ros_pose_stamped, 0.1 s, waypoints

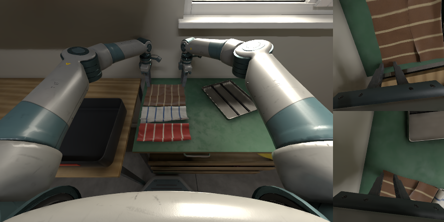R 796 -121 30, 2 0 -100, -99 -12 -2, 35. L 796 130 29, 2 2 -100, -100 9 -2, 34. Base. Head 0 52. Camera 133 0 552, 61 0 -79, 0 -100 0
right_pose: {position: {x: 0.7959, y: -0.1207, z: 0.0299}, orientation: {x: -0.748, y: 0.664, z: -0.008, w: 0.008}}
right_gripper: {position: 0.0347}
left_pose: {position: {x: 0.7956, y: 0.1296, z: 0.0294}, orientation: {x: -0.674, y: 0.739, z: 0.000, w: 0.014}}
left_gripper: {position: 0.0342}
base: {forward: 0.0000, left: 0.0000, turn_left: 0.000}
head: {pan: 0.001, tilt: 0.908}

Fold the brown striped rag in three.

right_pose: {position: {x: 0.7951, y: -0.1205, z: 0.0299}, orientation: {x: -0.746, y: 0.665, z: -0.004, w: 0.003}}
left_pose: {position: {x: 0.7971, y: 0.1294, z: 0.0291}, orientation: {x: -0.677, y: 0.736, z: 0.003, w: 0.010}}
base: {forward: 0.0001, left: -0.0004, turn_left: 0.000}
head: {pan: 0.004, tilt: 0.907}
